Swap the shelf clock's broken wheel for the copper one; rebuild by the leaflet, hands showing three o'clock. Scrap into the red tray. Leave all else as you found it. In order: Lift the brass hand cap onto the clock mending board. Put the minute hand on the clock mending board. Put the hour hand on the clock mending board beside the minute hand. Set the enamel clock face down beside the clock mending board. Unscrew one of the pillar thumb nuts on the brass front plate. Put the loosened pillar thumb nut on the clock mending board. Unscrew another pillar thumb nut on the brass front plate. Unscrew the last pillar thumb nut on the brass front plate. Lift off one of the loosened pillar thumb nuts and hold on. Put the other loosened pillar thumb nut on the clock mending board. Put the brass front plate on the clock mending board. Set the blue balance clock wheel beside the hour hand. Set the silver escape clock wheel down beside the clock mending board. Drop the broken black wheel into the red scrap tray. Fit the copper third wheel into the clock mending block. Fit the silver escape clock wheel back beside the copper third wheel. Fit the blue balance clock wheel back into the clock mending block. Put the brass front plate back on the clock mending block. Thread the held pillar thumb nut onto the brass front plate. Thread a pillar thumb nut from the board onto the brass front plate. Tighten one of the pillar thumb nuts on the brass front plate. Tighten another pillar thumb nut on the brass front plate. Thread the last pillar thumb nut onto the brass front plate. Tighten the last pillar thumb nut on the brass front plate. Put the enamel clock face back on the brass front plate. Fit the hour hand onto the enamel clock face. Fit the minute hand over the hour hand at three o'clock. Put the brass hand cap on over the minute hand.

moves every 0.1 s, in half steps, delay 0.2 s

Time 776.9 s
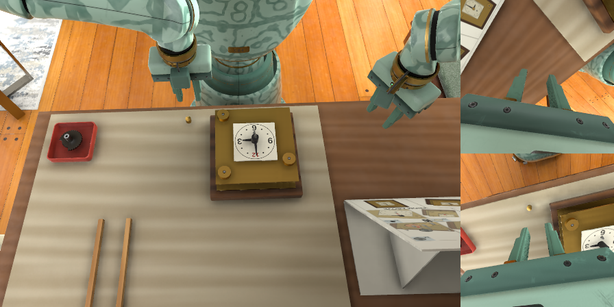C564 R470647350501600499600500502028e402575356 L571647336499600499448500585036e627588384

R493568506
R498544506
R499516502
hold
hold
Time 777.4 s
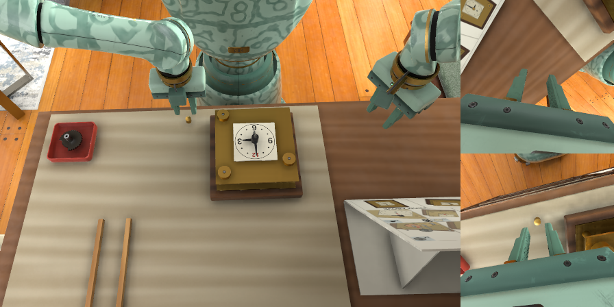C564 R467664352500600500600500502028e399586354 L571647336499600499448500585036e627588384

R500514500498498499503
R500528500
R502532501500500500500
R499530502
R499526502
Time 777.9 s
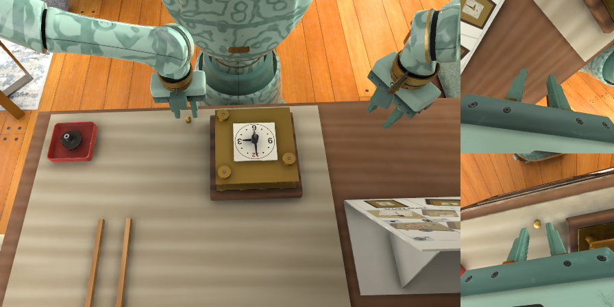C564 R467669352500600499600500502031e400589353 L571647336499600499448500585036e627588384

R499522502
R500514500
hold
hold
hold
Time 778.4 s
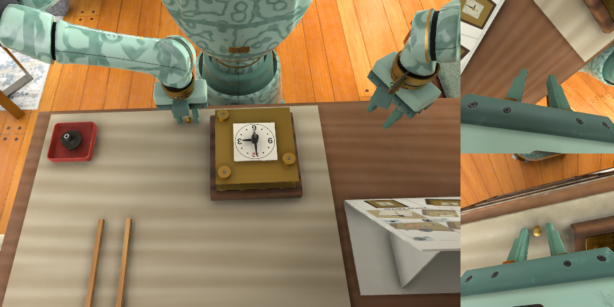C564 R467674352500600499600500502031e401592352 L571647336499600499448500585036e627588384

R499498502500500500469
hold
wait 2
R500484500
R500458500
R502434501
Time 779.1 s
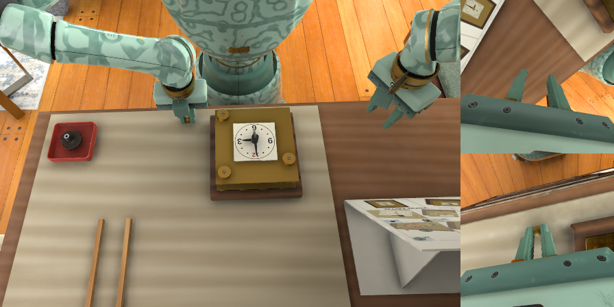C564 R467674352500600500600500502013e400591352 L571647336499600499448500585036e627588384

R503418499
R506410496
R511412494
R526418485
R545428471
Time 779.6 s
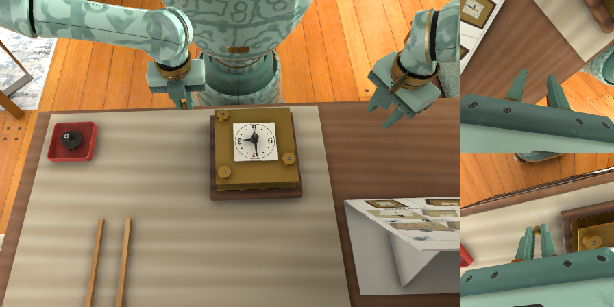C564 R468653352500600499600500502013e399578356 L571647336499600499448500585036e627588384

R565452460
R577480452
R583498448
R588502446
R587502448498500499500
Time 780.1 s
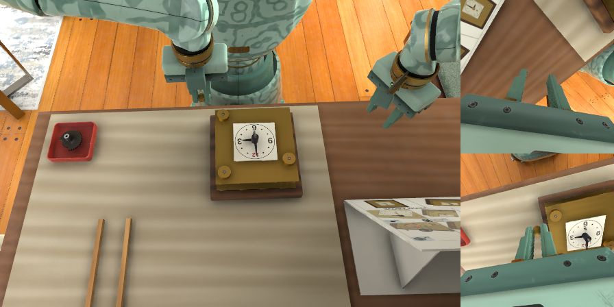C564 R484640342499600500600501502013e417573350 L571647336499600499448500585036e627588384

R585504447
R571516456
R542532472
R519532486
R506516496
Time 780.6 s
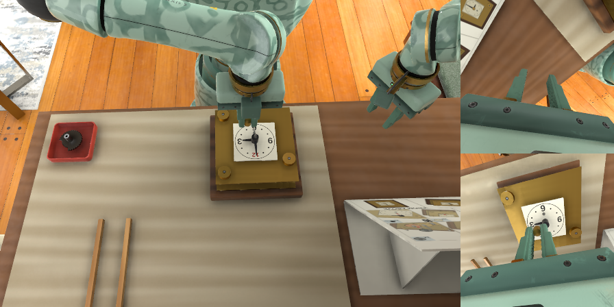C564 R504641329499600500600501502013e436575346 L571647336499600499448500585036e627588384

hold
hold
hold
R500502500
R500504500
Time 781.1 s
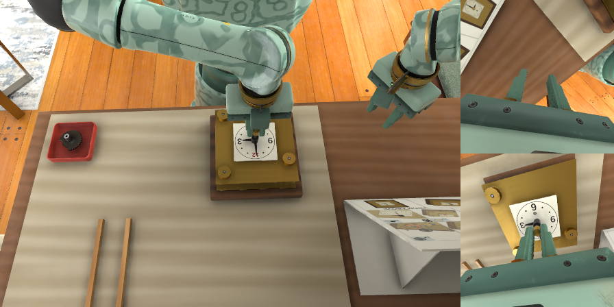C564 R507645327500600499600500502013e438578345 L571647336499600499448500585036e627588384

R500506500
R499508502
R499510502
R499510502
R499510502
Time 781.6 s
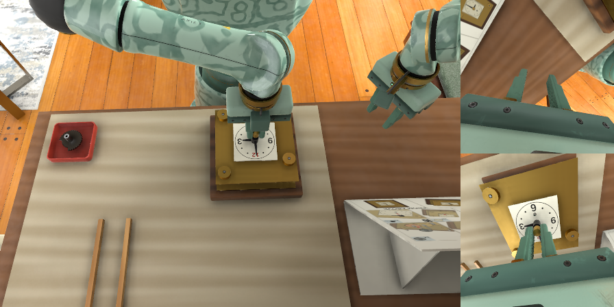C564 R507647327500600499600500502013e438579345 L571647336499600499448500585036e627588384

R500510500
R500512500
R500516500
R499518502
R500500500
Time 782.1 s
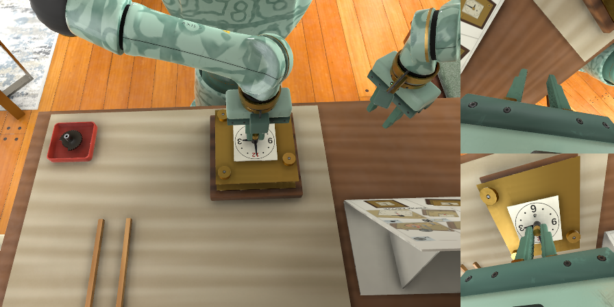C564 R507649327500600499600500502013e438580344 L571646336499600499448500585036e627588384

hold
hold
hold
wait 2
R499498502
hold
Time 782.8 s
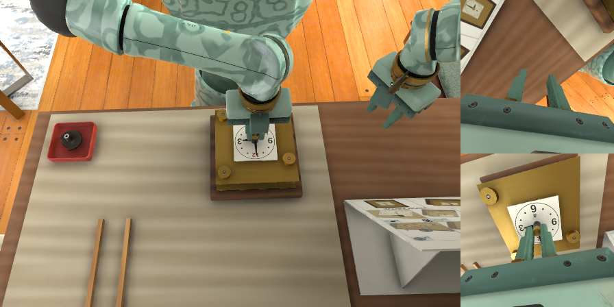C564 R507649327500600499600500502013e438580344 L571647336499600499448500585036e627588384

R499496502
R500494500
hold
hold
R499498502
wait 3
R499498502500500500540
R499498502500500500540
R499498502500500500540
R499500502500500500524
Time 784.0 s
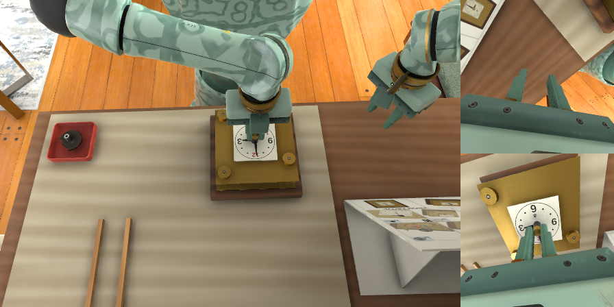C564 R507649327500600499600500502031e438580344 L571647336499600499448500585036e627588384

hold
hold
R500488500
R500460500
R500434500
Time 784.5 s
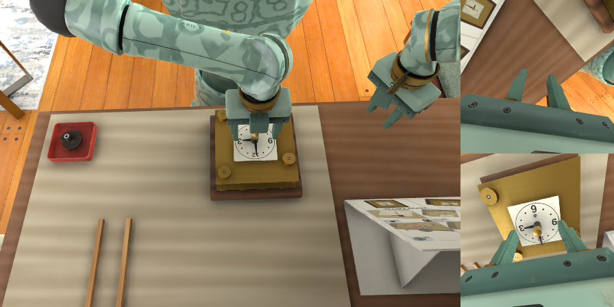C564 R506648327500600499600500502070e438579344 L571647336499600499448500585036e627588384

R499420502
R499418502
R502424501
R502442501
R499472502
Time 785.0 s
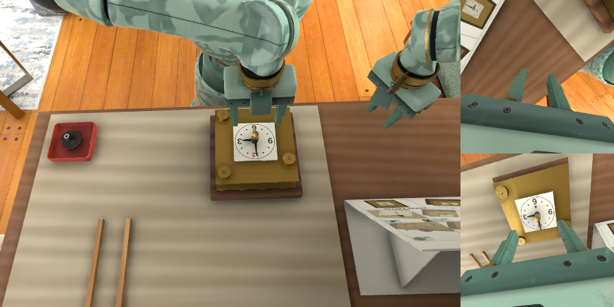C564 R506631327500600499600500502070e438570348 L571647336499600499448500585036e627588384

hold
R500500500
hold
hold
hold
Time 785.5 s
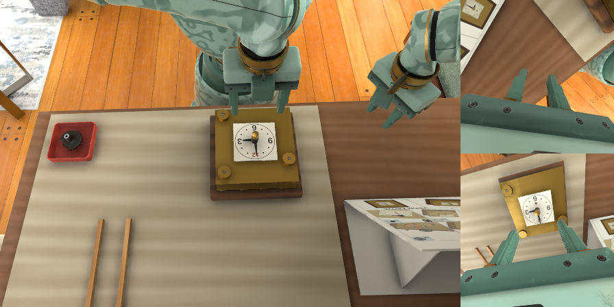C564 R507624327500600499600500502070e438566350 L571647336499600499448500585036e627588384

hold
hold
hold
hold
hold
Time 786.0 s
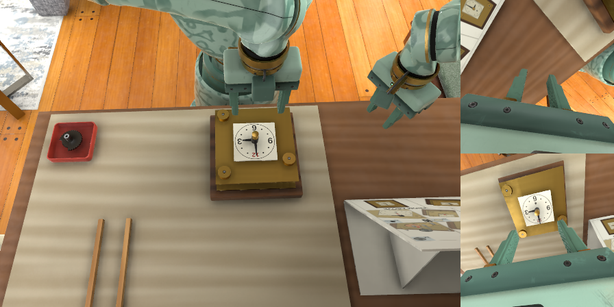C564 R507624327500600499600500502070e438566350 L571647336499600499448500585036e627588384

hold
hold
hold
hold
hold
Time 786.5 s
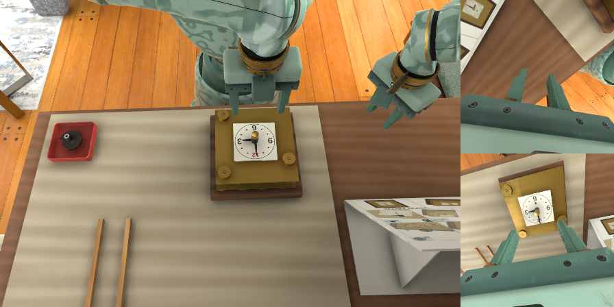C564 R507624327500600499600500502070e438566350 L571647336499600499448500585036e627588384

done
